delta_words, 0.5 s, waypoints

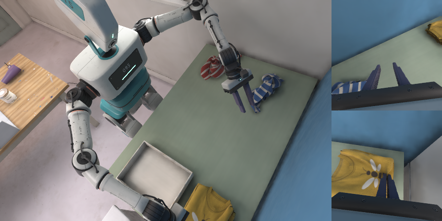R -80 939 -44, 41 86 -30, -59 0 -81, 4. L 217 843 470, 32 82 -48, -83 0 -56, 45. Base. Camera 1004, -17 85 50, 98 20 0

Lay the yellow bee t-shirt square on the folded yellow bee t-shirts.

R left 7 down 2 near 8 tipnear 3 tipleft 3 open 22 L near 1 B500500500
